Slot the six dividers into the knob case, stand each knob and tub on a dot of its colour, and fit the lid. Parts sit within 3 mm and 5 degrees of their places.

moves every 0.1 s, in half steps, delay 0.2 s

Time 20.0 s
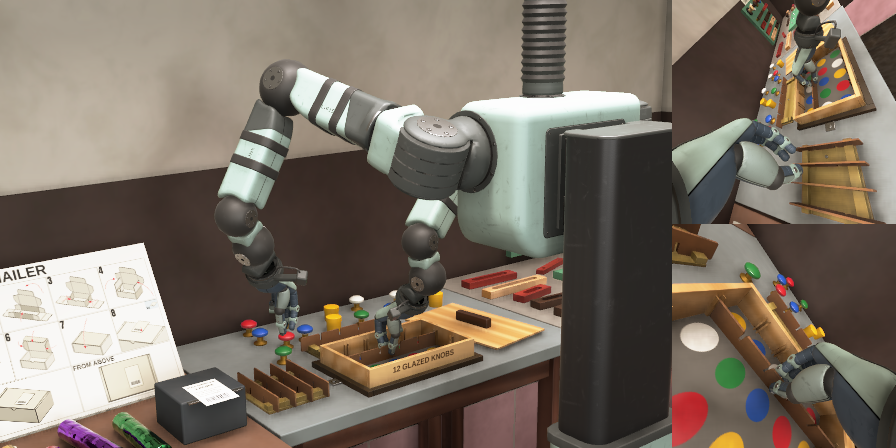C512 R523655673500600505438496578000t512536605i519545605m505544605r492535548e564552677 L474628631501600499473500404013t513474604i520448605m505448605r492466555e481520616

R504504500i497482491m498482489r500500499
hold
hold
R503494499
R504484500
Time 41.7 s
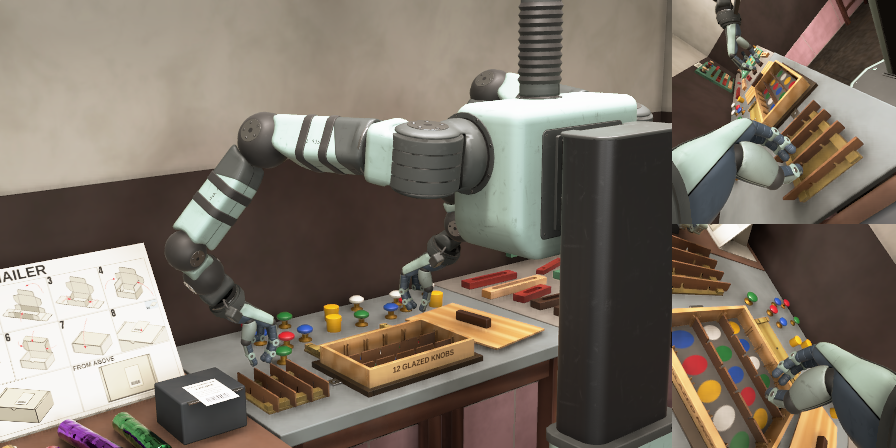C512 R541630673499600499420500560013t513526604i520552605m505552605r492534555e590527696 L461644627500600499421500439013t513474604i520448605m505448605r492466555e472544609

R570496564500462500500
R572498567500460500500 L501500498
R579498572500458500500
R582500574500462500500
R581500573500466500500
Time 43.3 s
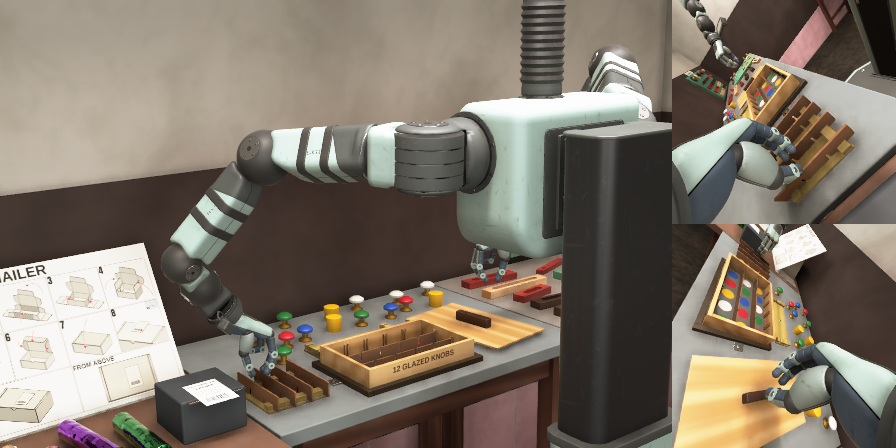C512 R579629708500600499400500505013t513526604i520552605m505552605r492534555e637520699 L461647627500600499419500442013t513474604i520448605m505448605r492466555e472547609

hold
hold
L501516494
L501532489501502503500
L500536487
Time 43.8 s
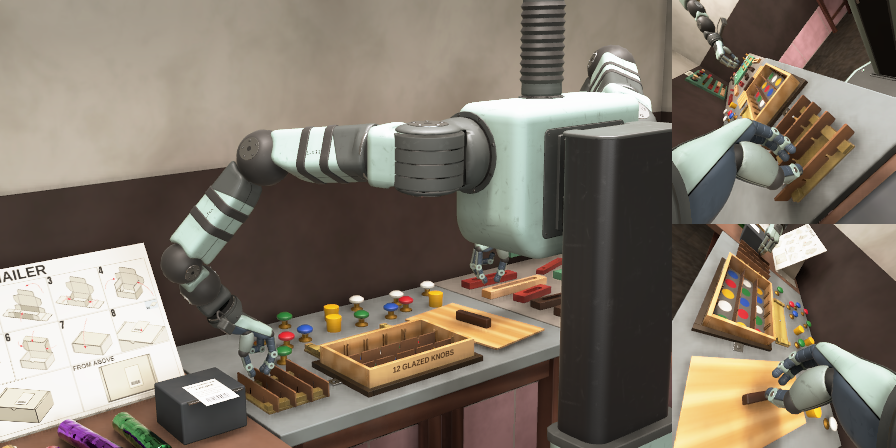C512 R579629708500600499400500505013t513526604i520552605m505552605r492534555e637520699 L461647627500600499419500442013t513474604i520448605m505448605r492466555e471548608

L501530489499500502500
L502518492
hold
hold
hold
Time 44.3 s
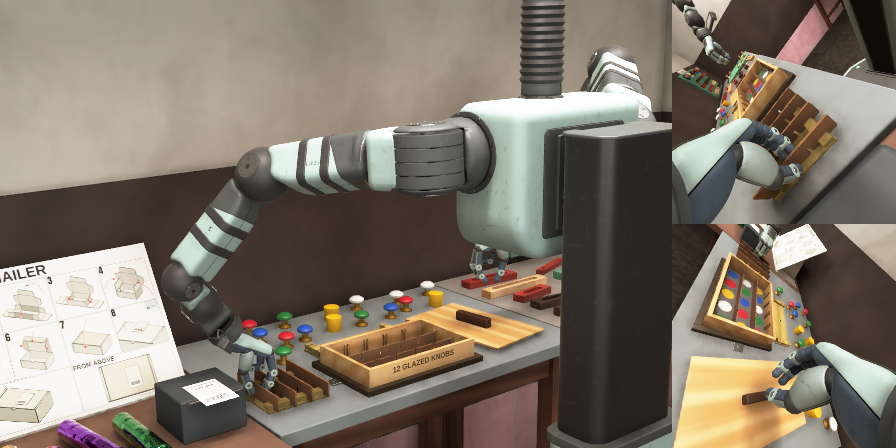C512 R579629708500600499400500505013t513526604i520552605m505552605r492534555e637520699 L461655624499600499418498442013t513474604i520448605m505448605r492466555e471554606

Lt500497500i500503500m500504500
Lt500495500i500505500m500505500
Lm500505500
Lt500495500i500505500m500505500
Lt500496500i500505500m500505500
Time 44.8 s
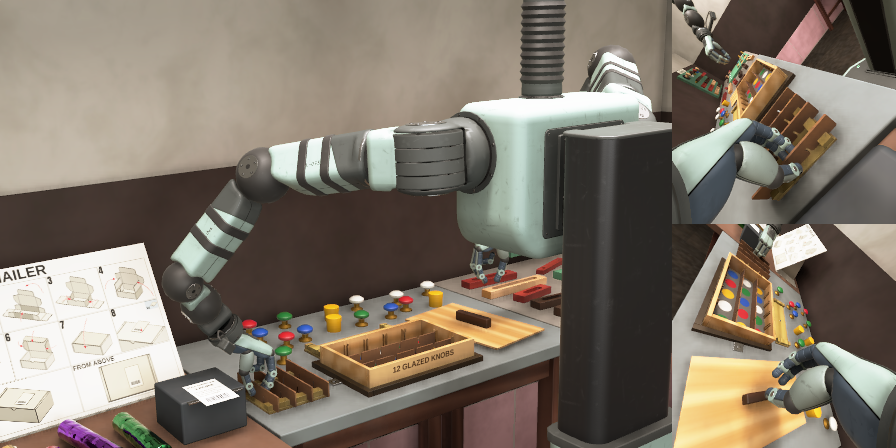C512 R579629708500600499400500505013t513526604i520552605m505552605r492534555e637520699 L461655624499600499418498442007t513471604i520451605m505451605r492466555e471554606

Lt500496500i500505500m500505500
L501494498t500498499i500501499m500501499
L501488498t500494498i499502499m500502498r500500499
L503474499t501493497m500503498r500500497
L505454498t501492497i499503499m500504498
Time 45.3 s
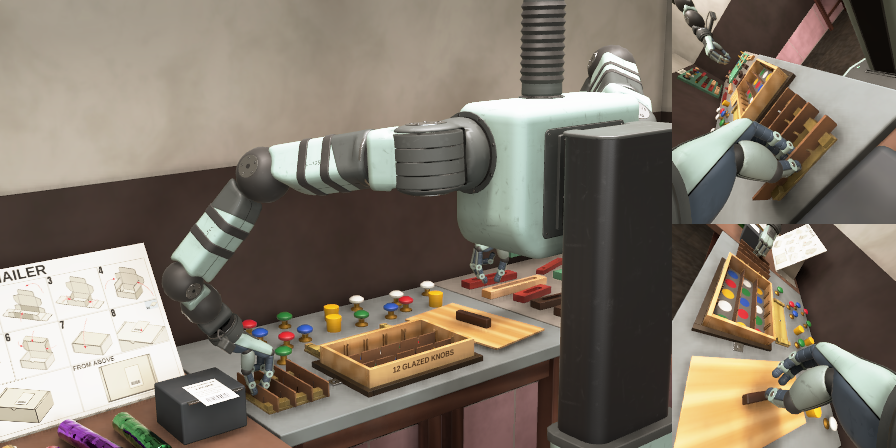C512 R579629708500600499400500505013t513526604i520552605m505552605r492534555e637520699 L461654624499600499418498442001t513468605i520455605m505455606r492466555e471553607

L520442509t501493498
L545440526t500494498r500500498
L569452541499502502500r500500498
L585472551
L591488556r500499498
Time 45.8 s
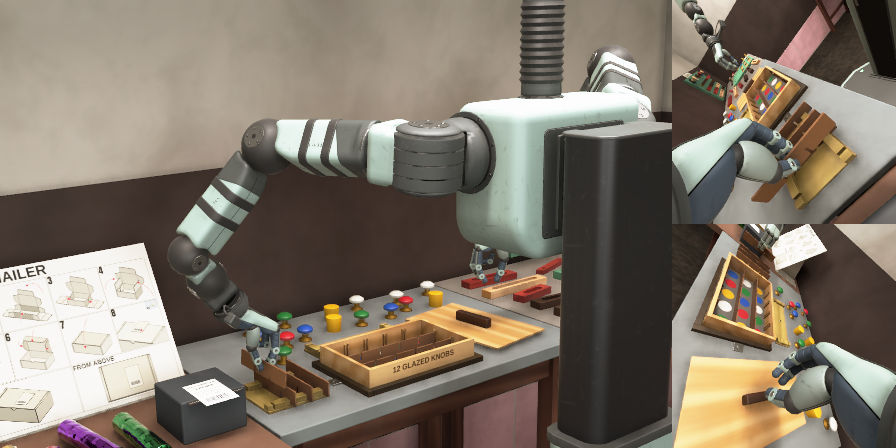C512 R579629708500600499400500505013t513526604i520552605m505552605r492534555e637520699 L467641629499600499419498442000t513467604i520455605m506455605r492466552e478537617

L593498557503500499500
L593500557
L591498556502500501500
L590498553
L591498556502500501500
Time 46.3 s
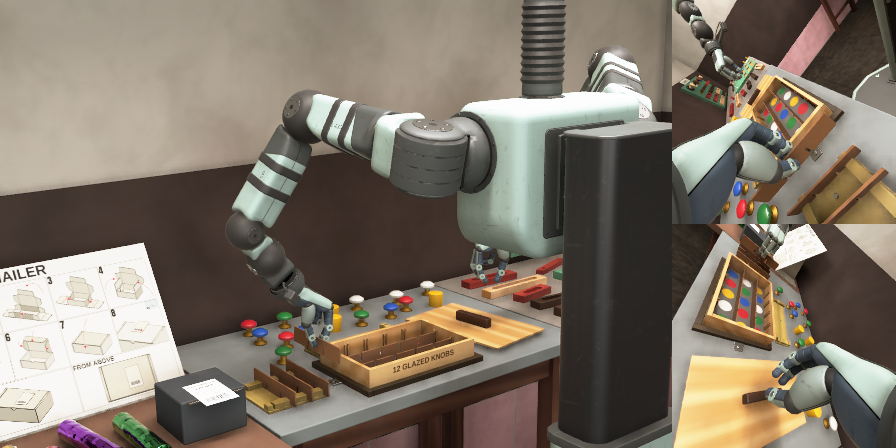C512 R579629708500600499400500505013t513526604i520552605m505552605r492534555e637520699 L492639645498600500418498442000t513467604i520455605m506455605r492465550e495531630

L591500556504500502500e541480517
L589500555e520478505
L586496556e513482501
L588496557502500501500e512492503
L589498555e509500504
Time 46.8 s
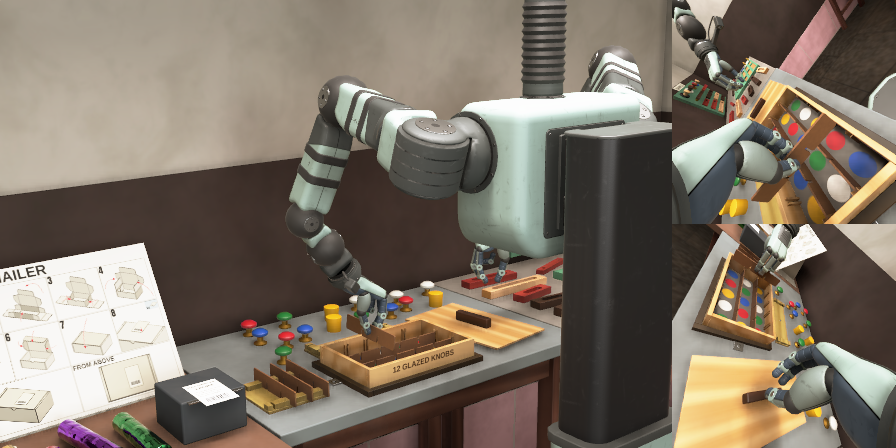C512 R579629708500600499400500505013t513526604i520552605m505552605r492534555e637520699 L517639661496600502418498442000t513467604i520455605m506455605r492465550e505526635

L586500556504500502500e506510505
L575504546e504520506
L555508534e499530506
L531508519e498522504
L511504505501500498500
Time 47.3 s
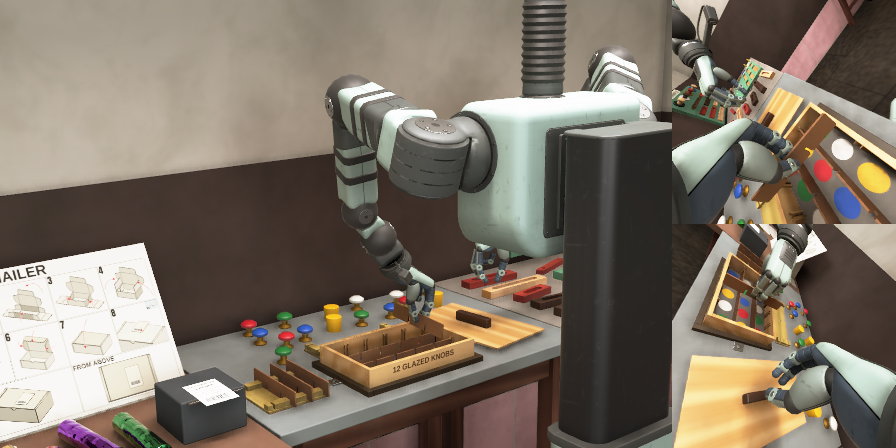C512 R579629708500600499400500505013t513526604i520552605m505552605r492534555e637520699 L539640676495600503418498442000t513467604i520455605m506455605r492465550e507529636

hold
hold
hold
hold
hold
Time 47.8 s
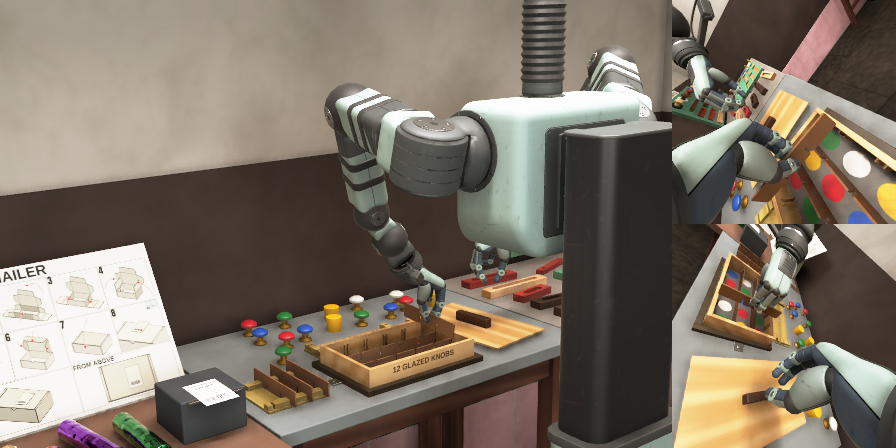C512 R579629708500600499400500505013t513526604i520552605m505552605r492534555e637520699 L542641678496600503418499442000t513467604i520455605m506455605r492465550e507531637

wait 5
L497500496
hold
hold
L500498496
hold
L499498497
L496500500504502497500
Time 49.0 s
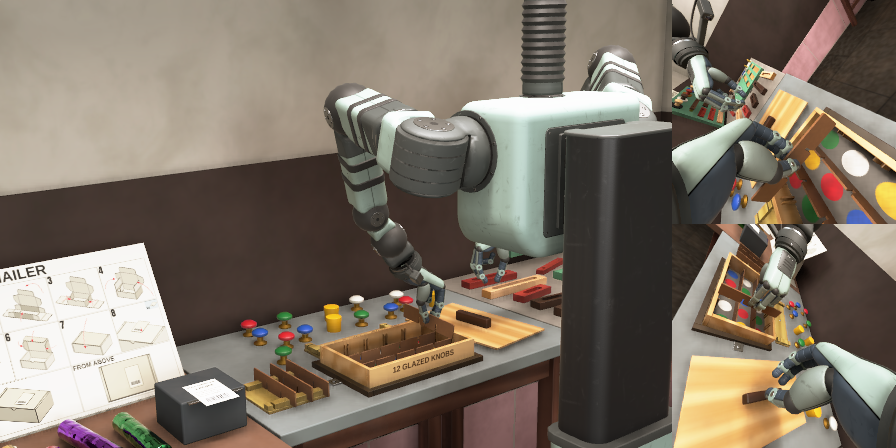C512 R579629708500600499400500505013t513526604i520552605m505552605r492534555e637520699 L542642678496600503418499442000t513467604i520455605m506455605r492465550e507531636

L493504501505504494500
L491506500506504492500
L490506502506502492500
hold
L501498498501502498500
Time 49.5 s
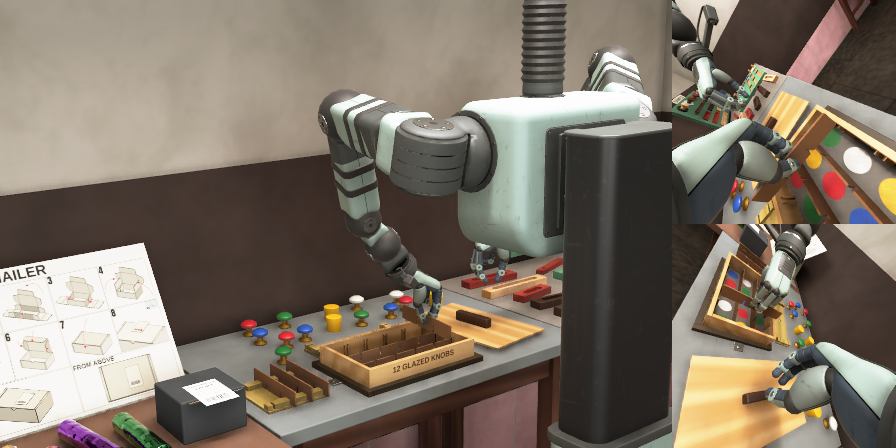C512 R579629708500600499400500505013t513526604i520552605m505552605r492534555e637520699 L540643679502600507417505444000t513467604i520455605m506455605r492465550e503535635

L502498496
hold
hold
hold
L501502498
L501508498
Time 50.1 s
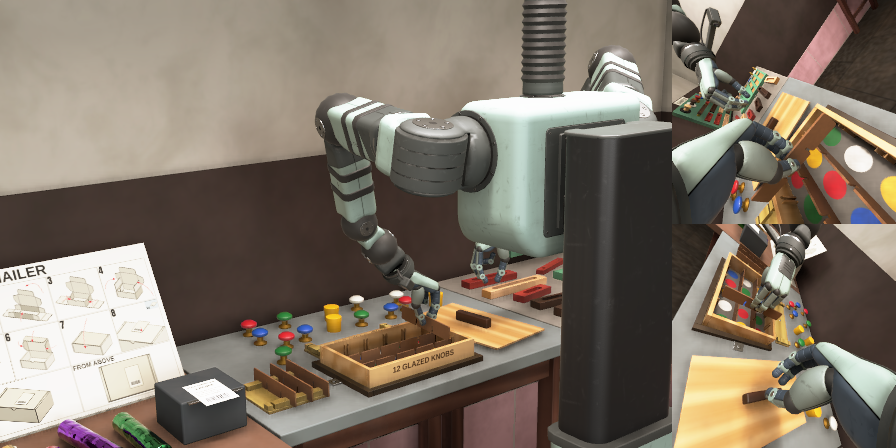C512 R579629708500600499400500505013t513526604i520552605m505552605r492534555e637520699 L540643679502600508417506445000t513467604i520455605m506455605r492465550e503535635

L501510498499500502500
L501510498
L503506495
L502502492
L500504496495500496500
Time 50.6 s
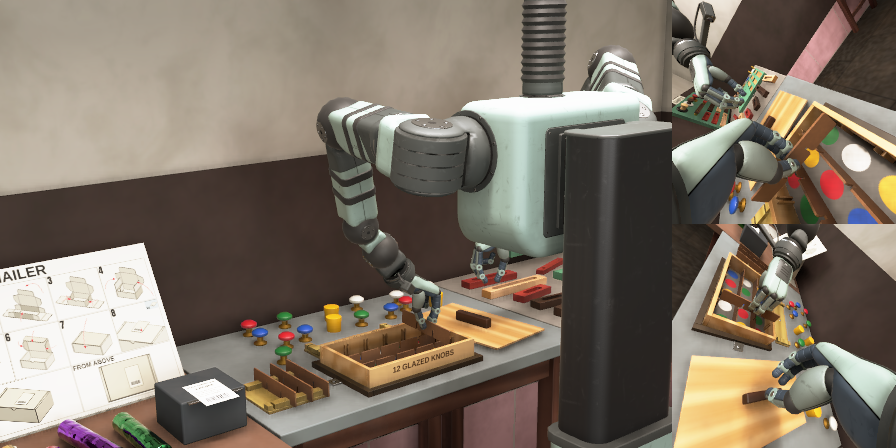C512 R579629708500600499400500505013t513526604i520552605m505552605r492534555e637520699 L541646679502600507417505445000t513467604i520455605m506455605r492465550e503537636

L498506499491500491500
hold
hold
L501498498500500500500
hold
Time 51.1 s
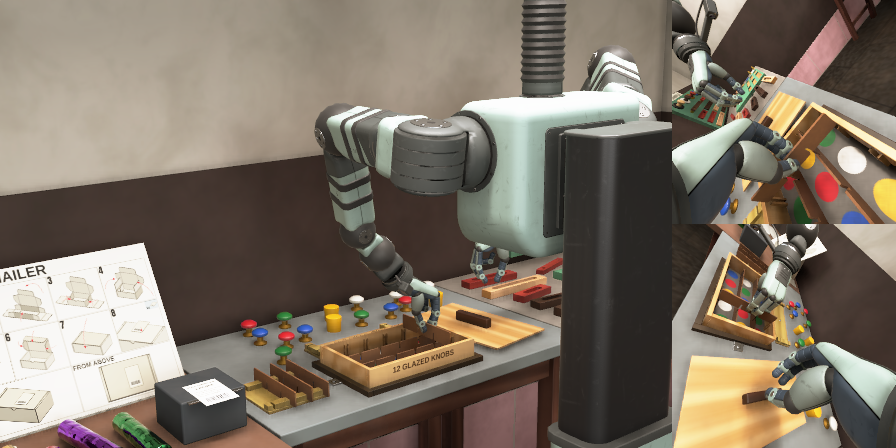C512 R579629708500600499400500505013t513526604i520552605m505552605r492534555e637520699 L540647679505600503417506445000t513467604i520455605m506455605r492465550e502539636

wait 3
Lt501494498r500499499
hold
hold
L499498497
L497500496
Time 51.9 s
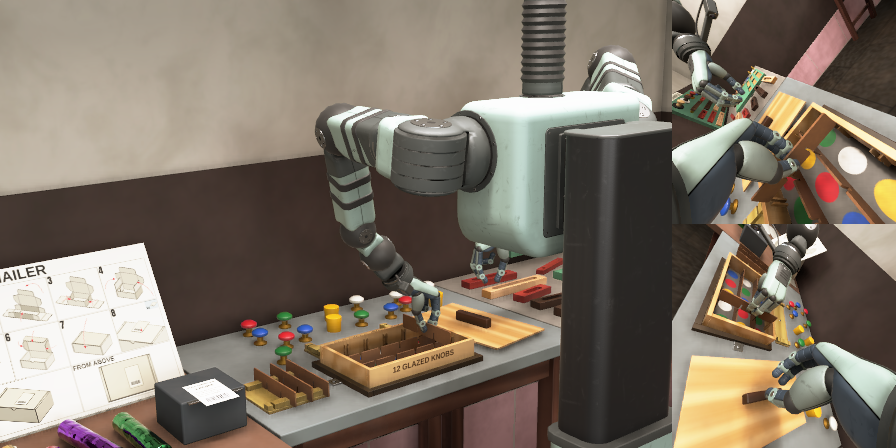C512 R579629708500600499400500505013t513526604i520552605m505552605r492534555e637520699 L541647679505600503417506445000t513467604i520455605m506455605r492464549e503539636

L497506496
L499510497
L501510498
L499510497
hold
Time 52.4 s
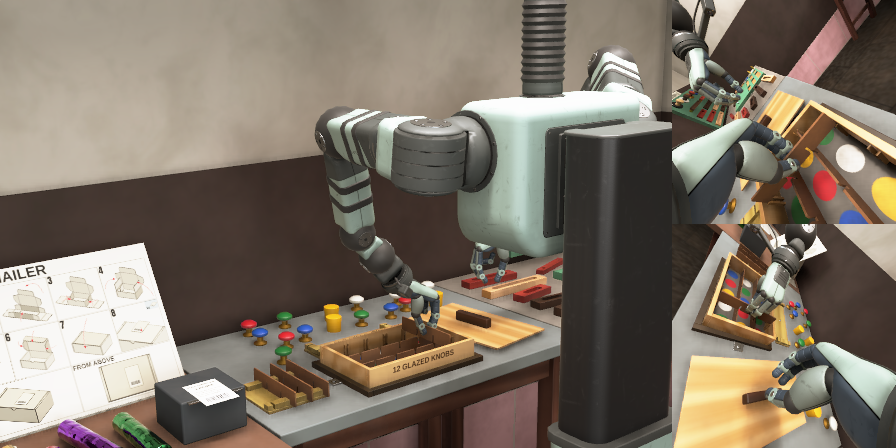C512 R579629708500600499400500505013t513526604i520552605m505552605r492534555e637520699 L540649679505600503417506445000t513467604i520455605m506455605r492464549e503541636

hold
hold
hold
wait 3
L503514499499498502500t502488496i499506498m499507497r500501500
L503528499498498504500t503480492i498510496m498511495
